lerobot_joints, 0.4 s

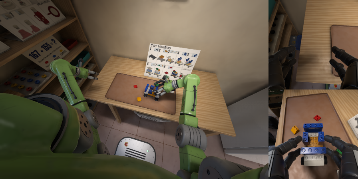R joints 2 -13 80 36 83 -117 53, 542 -37 107, 10 69 -72, 99 -14 0, 53, tips 18 -34 146, 18 34 146, -18 37 147, -18 -37 147. L joints 46 -27 94 51 60 -111 89, 487 479 173, 57 3 -82, 5 -100 0, 88, tips 18 52 147, 18 -51 147, -18 -52 146, -18 52 146. Torso joints 662. Base. Head 15 56. Camera 102 20 697, 54 15 -83, 26 -96 0
{"right_j1.pos": 1.7, "right_j2.pos": -13.0, "right_j3.pos": 80.1, "right_j4.pos": 36.5, "right_j5.pos": 83.3, "right_j6.pos": -117.1, "right_j7.pos": 53.3, "right_grip.pos": 42, "right_thumb_x.pos": 18.4, "right_thumb_y.pos": -34.3, "right_thumb_z.pos": 146.4, "right_index_x.pos": 18.4, "right_index_y.pos": 34.3, "right_index_z.pos": 146.1, "right_middle_x.pos": -18.4, "right_middle_y.pos": 37.0, "right_middle_z.pos": 146.7, "right_ring_x.pos": -18.4, "right_ring_y.pos": -37.2, "right_ring_z.pos": 146.7, "left_j1.pos": 46.3, "left_j2.pos": -26.9, "left_j3.pos": 94.4, "left_j4.pos": 50.8, "left_j5.pos": 59.5, "left_j6.pos": -111.3, "left_j7.pos": 88.9, "left_grip.pos": 69, "left_thumb_x.pos": 18.4, "left_thumb_y.pos": 52.2, "left_thumb_z.pos": 146.8, "left_index_x.pos": 18.4, "left_index_y.pos": -51.4, "left_index_z.pos": 146.8, "left_middle_x.pos": -18.4, "left_middle_y.pos": -52.0, "left_middle_z.pos": 146.4, "left_ring_x.pos": -18.4, "left_ring_y.pos": 52.0, "left_ring_z.pos": 146.4, "t1.pos": 661.9, "forward.pos": 0.0, "left.pos": 0.0, "turn_left.pos": 0.0, "pan.pos": 15.2, "tilt.pos": 55.6}

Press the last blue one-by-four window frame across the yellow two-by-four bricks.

{"right_j1.pos": 1.7, "right_j2.pos": -12.9, "right_j3.pos": 79.4, "right_j4.pos": 36.5, "right_j5.pos": 82.9, "right_j6.pos": -116.5, "right_j7.pos": 52.6, "right_grip.pos": 42, "right_thumb_x.pos": 18.4, "right_thumb_y.pos": -34.1, "right_thumb_z.pos": 146.2, "right_index_x.pos": 18.4, "right_index_y.pos": 34.6, "right_index_z.pos": 146.2, "right_middle_x.pos": -18.4, "right_middle_y.pos": 15.4, "right_middle_z.pos": 142.7, "right_ring_x.pos": -18.4, "right_ring_y.pos": -15.7, "right_ring_z.pos": 142.6, "left_j1.pos": 46.3, "left_j2.pos": -26.9, "left_j3.pos": 94.4, "left_j4.pos": 50.8, "left_j5.pos": 59.5, "left_j6.pos": -111.3, "left_j7.pos": 88.8, "left_grip.pos": 70, "left_thumb_x.pos": 18.4, "left_thumb_y.pos": 52.3, "left_thumb_z.pos": 146.8, "left_index_x.pos": 18.4, "left_index_y.pos": -51.7, "left_index_z.pos": 146.8, "left_middle_x.pos": -18.4, "left_middle_y.pos": -52.1, "left_middle_z.pos": 146.3, "left_ring_x.pos": -18.4, "left_ring_y.pos": 52.0, "left_ring_z.pos": 146.3, "t1.pos": 661.8, "forward.pos": 0.1, "left.pos": 0.0, "turn_left.pos": 0.0, "pan.pos": 15.3, "tilt.pos": 55.6}
